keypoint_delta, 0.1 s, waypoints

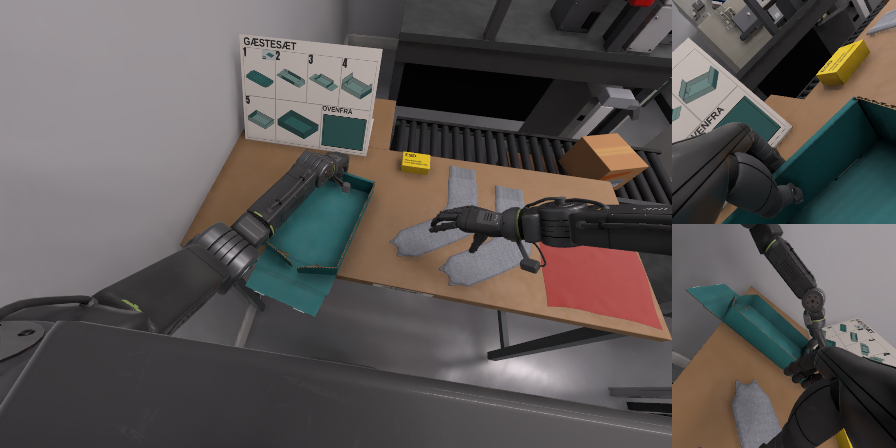R 264 557 296, -18 98 10, -86 -21 47, 81, tips 12 -11 103, 18 89 104, 3 90 105, -11 91 102, -23 88 86. L 17 638 551, 9 98 18, -43 20 -88, 3, tips 13 -28 105, 18 -44 106, 5 -44 105, -10 -44 102, -23 -46 91. Base. Head 8 59. Camera 1474, 0 86 52, 100 0 0

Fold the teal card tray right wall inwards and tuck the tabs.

R500500501499501499500500499t500501500i500500500m500501500r500500500l500500500 L499496497504499506500501498t501488496i499507497m500503498r500501500l501502499
